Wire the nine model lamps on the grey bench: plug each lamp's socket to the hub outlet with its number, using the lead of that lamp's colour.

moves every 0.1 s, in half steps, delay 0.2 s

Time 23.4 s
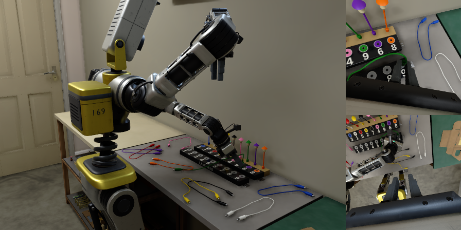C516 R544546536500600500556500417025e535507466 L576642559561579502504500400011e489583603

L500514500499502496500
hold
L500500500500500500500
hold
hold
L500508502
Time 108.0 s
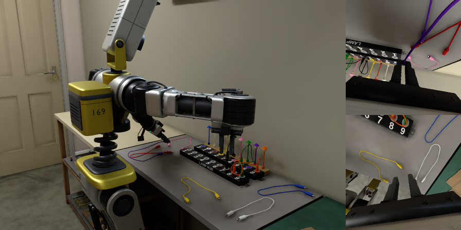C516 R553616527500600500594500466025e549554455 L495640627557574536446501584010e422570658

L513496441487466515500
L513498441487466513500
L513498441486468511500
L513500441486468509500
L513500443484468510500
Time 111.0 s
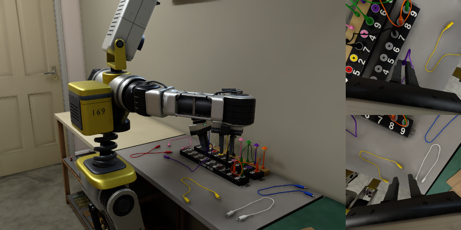C516 R553615527500600500594500466025e549554455 L541635584524595480437500423010e466593631

L537512510490468484500
L537518508492468483500
L534526506494468483500
L523534503494472485500
L513538501495478489500
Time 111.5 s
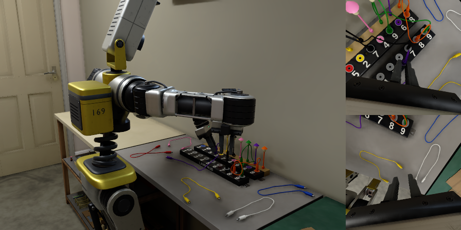C516 R553615527500600500594500466025e549554455 L552638587545588483463500407010e463599629

L506536501498484492500
L504528501501490494500
L502516500
hold
L500500500500500500500
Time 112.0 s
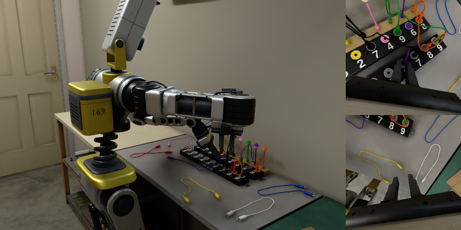C516 R553615527500600500594500466025e549554455 L556647588555583490481500402010e460605625

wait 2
L502504501
L503510503
L500512502
L500512500
L498512500
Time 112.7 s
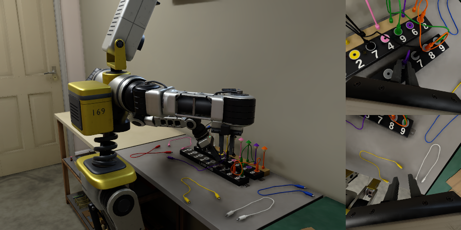C516 R553615527500600500594500466025e549554455 L556649588556582490482500402010e460606624

L498514500500500502500
L499518502
L497520503501498504500
L495522503
L495526503
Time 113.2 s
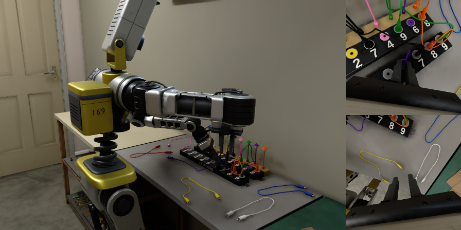C516 R553615527500600500594500466025e549554455 L556652588556582490482500402010e459607624

L493532506499500506500
L493538506500500508500
L491546506
L491552506501498512500
hold
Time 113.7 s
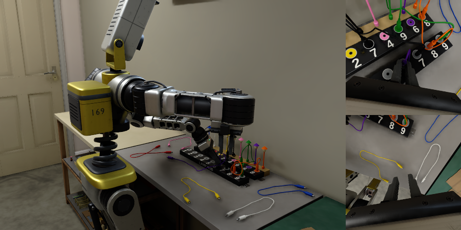C516 R553615527500600500594500466025e549554455 L556652588557581490482500402010e459607623

hold
L493536506502498510500
L497522505501498506500
L500508502
L502498501500498502500
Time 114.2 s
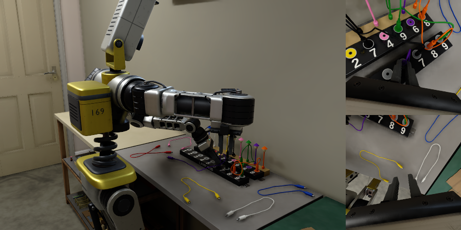C516 R553615527500600500594500466025e549554455 L556652588557581490482501402011e459607623

L502496501
L502496501500500498510
L502496501500500498507
L500498500
hold
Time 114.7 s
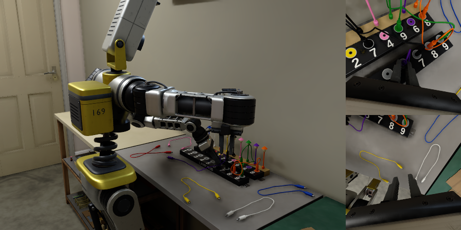C516 R553615527500600500594500466025e549554455 L556652588557582490483500402021e459607623

hold
hold
R493502516498504500500 L494484501500500502500e503490512
R483504533494510501500 L486466503501498506500
R475508549491516504500e532492564 L479452507502498508500
R471510560491520504500 L473442508500498510500
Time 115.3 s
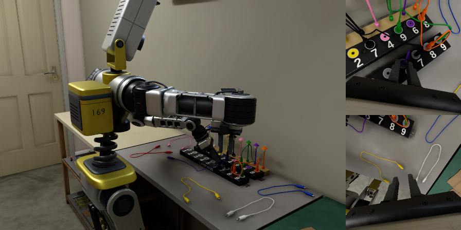C516 R552616529499600499593500464025e550554457 L555649588556582491483500401018e459606624

R468512565489524505500 L462438515501496512500
R465514568487528507500 L452440522503496514500
R465516568486530509500 L440448533504496518500
R467516567486532511500 L429454539503494520503
R469516563489532513500 L420462545503494522500
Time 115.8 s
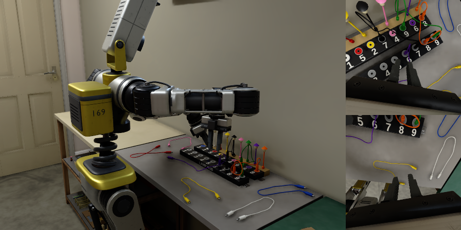C516 R543619546493599489583500444025e558554479 L545633592547588494486500401018e459601631

R469518561489532513500 L415468551503494522500e463472542
R471518558491532512500 L414470553501494522500
R472518556491532512500 L414470553501494522503
R472518556491532514500 L414472553504494524500
R472516556491532514500 L414472553504494524500e454452548
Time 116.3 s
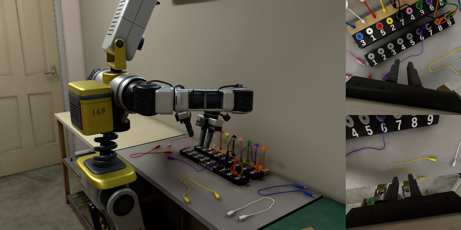C516 R534624563476595481562500421025e559558501 L522623605529596497492500400024e449595641

R470516556493530514500 L414474553501494522500e445432554
R470518556495530515500 L415478551501494520500e440444543
R472518558495532515500 L417484548500496518500e436452532
R472518558495532515500 L422490545500496518500e434454526
R472516558498532517500 L435496538499496515500e444466515
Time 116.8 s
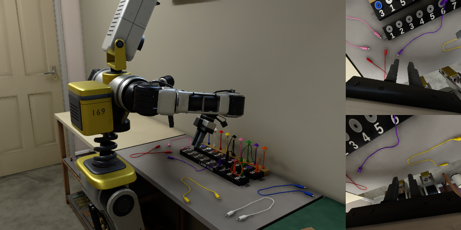C516 R525628578458589484536500407025e555565516 L498616618510600500497500400024e435582653

R472516556498532517500 L451500528500496510500
R472518556498532517500 L475500514499498506500
R472518558500532516500e481526525 L493500504
R472518556502532518500e484522518
R472520554502532518500e483528514 L500500500
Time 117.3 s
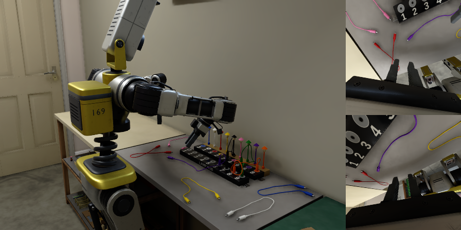C516 R517633594441580496506499400025e549573525 L484615625500600500500500400024e421575657

R474522553504532516500
R477524551504532516500
R480528546506532517500
R481536539506532517500
R485544530508530515500
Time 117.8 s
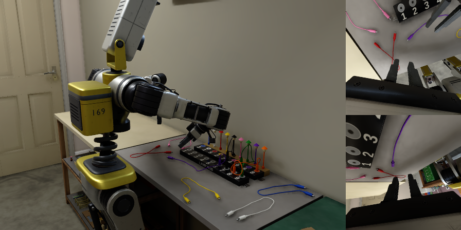C516 R509639609430569517475500403025e544581529 L484615626500600500500500400024e421575657

R491550523507528513500
R496546511507524511500
R499536504504516507500
R500522500503508503500
hold
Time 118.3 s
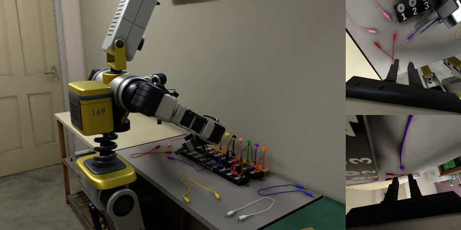C516 R506651615429558539452500412025e539593526 L485615625500600500500500400024e421575657

hold
hold
R486504509
R470508519
R464512521
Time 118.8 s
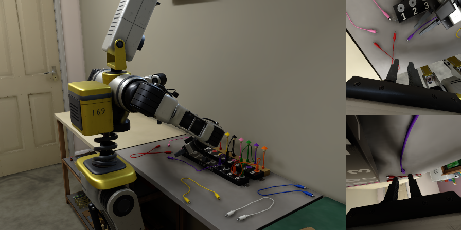C516 R506653615429558541450500414025e538596525 L485615625500600500500500400024e421575657

R469514517
R477516514
R484516510500502500500
R489518507
R497520503
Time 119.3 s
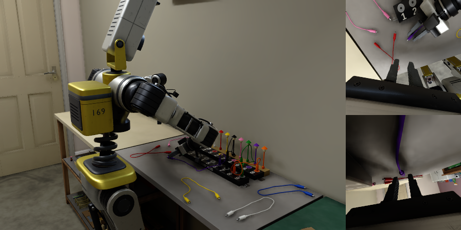C516 R498656620429557541450500414025e533598530 L484615625500600500500500400024e421575657

R498512500
hold
R500502500500500500475
Re503492505
hold
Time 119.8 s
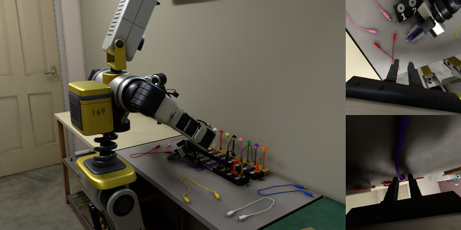C516 R497659620430557542449500414024e531599531 L485615625500600500500500400024e421575657

hold
hold
hold
R505486497497498497500 L501504504500510502500
R513470493497496495500 L500508508501520506500
R519454492497494495500 L500510510502526508500
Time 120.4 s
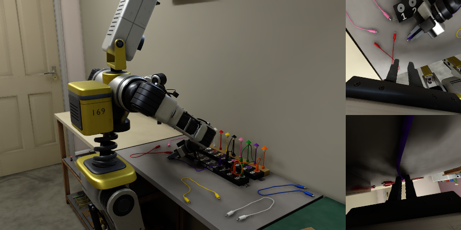C516 R497659620429557542449500414011e531598532 L484615625500600500500500400024e421575657

R522446491494492493500 L502510510502532508500
R526442488493492489500 L502510508502536510500
R531444484493490487500 L502510508502536510500e517490502
R541444480492486485500 L501510506504534509500e515482505
R548446476490484482500 L499510506504534507500
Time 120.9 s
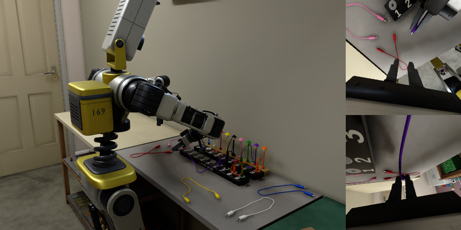C516 R503645618432565534455500411011e539589530 L485618628492600502470500405024e424575656

R555454473489482478500 L499510506504536507500
R561462471490478474500 L501510506506536509500e519486502
R565472470491478471500 L501510506506534509500e517484502
R564480468491478471500 L501508506506534507500e511490502
R564488468491478471500 L499510504508534506500
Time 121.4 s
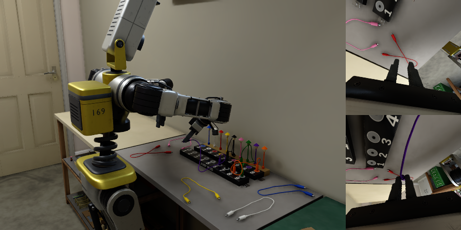C516 R518633611444581517471500404011e546575531 L485621630486598510440500420024e428572657

R564494468493478471500 L501510504507534504500
R566498468493478471500 L501510506507536504500
R564496468496478472500 L501508506508536506500e513484501
R564496468498478472500e510468489 L501508506510534506500e511480504
R564496468499478469500 L501510506509534504500
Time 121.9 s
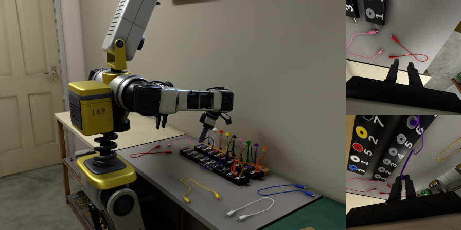C516 R537630603466594503492500400011e548565531 L485624631485597522417500444024e431571657

R565496470499480469500 L501510504507536503500
R565496470501480471500 L501510504509536502500
R567496470501478471500 L499510504509534502500
R564496468503478470500 L501510504509534502500
R565496470505478470500 L501510506511534502500
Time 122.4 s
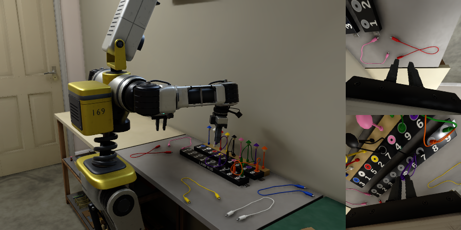C516 R555629595494600499512500401011e551558526 L485626633491594534403500475024e433569657

R565496470506478472500e513476460 L501508506510536500500
R563498471506480472500 L501508504508536500500
R561502471508480471500 L501510504508534500500
R560510474510478471500 L501510506510534498500
R556518477510478473500 L501510504510534498500
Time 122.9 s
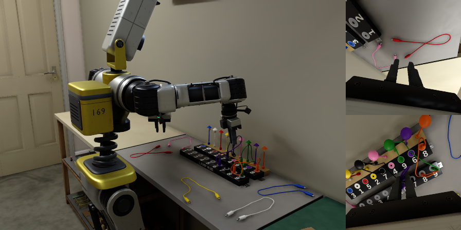C516 R573628587521598507532500405011e555552516 L485629634503590543400499509024e430569657

R549530480511480475500 L501508504510534498500
R541538484513482474500 L503510505507536496500
R531542491511484479500 L501510506507536496500
R518546496509486486500e501526487 L501510504509534496500
R508544500506490488500e499526496 L501508504507534494500
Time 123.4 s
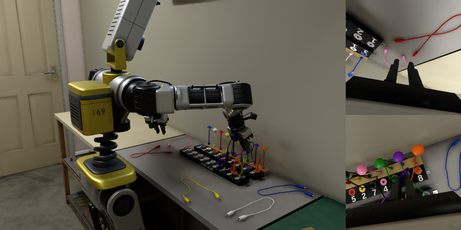C516 R587636582541588523550500413011e558555505 L486632635521586547409499541024e424568658

R504542501504492491500e498522499 L501508506507536494500
R504534501504494493500 L501510504507536494500
R502528500505496495500 L503512503506534492500
R500514502 L503512503506534492500
L501512504506536492500
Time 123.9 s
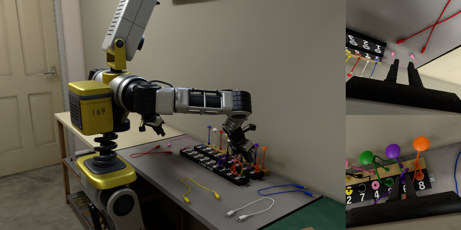C516 R589647582546583532557500418011e558562504 L486634637540581543428499569024e413567658

R500500500 L501514504504536493500
L501514504504534491500
L501516504504534491500
L501520504502536491500
L502524501502536491500
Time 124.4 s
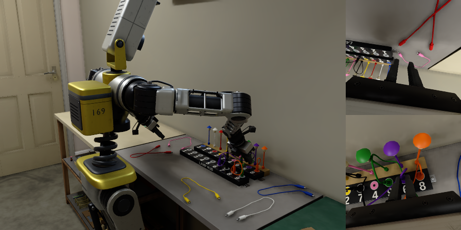C516 R589648582547582533558500418011e558564504 L487638638559575530455499589024e401565655

L502526501502534491500
L502534501502534489500
L500542500500534490500
L500544498499526494500
L500536498499518496500
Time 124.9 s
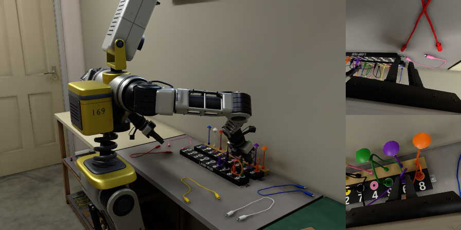C516 R589648582547582533557500418011e558564503 L487646638572569510487499599024e394564653

L500520500
L500506500
hold
hold
R499506502
R497512503
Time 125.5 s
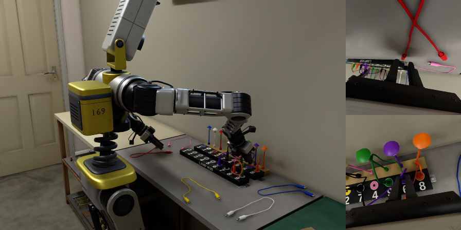C516 R589648582547582533557500418011e558564503 L487652638574567501498500600024e395567653

R496514501
R500512500
R500512498
R500514498498500500500
R497518497
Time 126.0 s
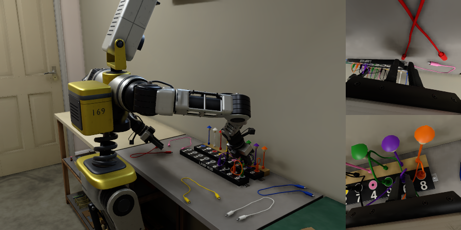C516 R589651582547582533557500418011e558565504 L487652638574567502498500600024e395567653

R497520495499500502500
R495524495497500505500
R494530493
R494534491
R494542491496500507500
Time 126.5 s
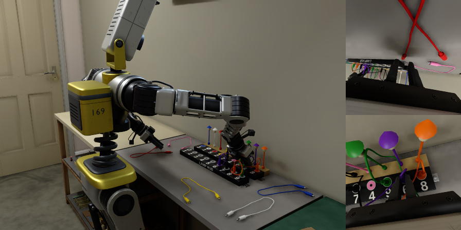C516 R589652582547582533557500418011e557567505 L487652638574567502498500600024e395567653

R491548490
R491554488494500510500
hold
hold
R494538491494500510500e498504511
